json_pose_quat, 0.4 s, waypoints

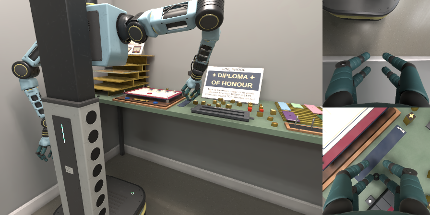R 384 -385 853, 36 30 -88, 64 -77 0, 27, tips 18 -22 131, 19 22 131, -19 15 131, -19 -14 131. L -40 358 484, -19 0 -98, -98 0 19, 25, tips 18 21 131, 19 -21 131, -19 -21 131, -19 21 131. Base. Camera -582 -608 1074, 88 37 -29, 39 -92 2
{"right": {"position": [0.384, -0.385, 0.853], "rotation": [0.083, -0.913, -0.328, -0.227], "gripper": 0.027, "thumb": [0.018, -0.022, 0.131], "index": [0.019, 0.022, 0.131], "middle": [-0.019, 0.015, 0.131], "ring": [-0.019, -0.014, 0.131]}, "left": {"position": [-0.040, 0.358, 0.484], "rotation": [0.067, 0.703, -0.705, -0.067], "gripper": 0.025, "thumb": [0.018, 0.021, 0.131], "index": [0.019, -0.021, 0.131], "middle": [-0.019, -0.021, 0.131], "ring": [-0.019, 0.021, 0.131]}, "base": [0.000, 0.000, 0.000]}

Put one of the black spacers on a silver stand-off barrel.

{"right": {"position": [0.340, -0.311, 0.907], "rotation": [0.120, -0.848, -0.472, -0.210], "index": [0.019, 0.021, 0.131], "middle": [-0.019, 0.009, 0.130], "ring": [-0.019, -0.008, 0.129]}, "left": {"gripper": 0.026, "index": [0.019, -0.021, 0.132]}}
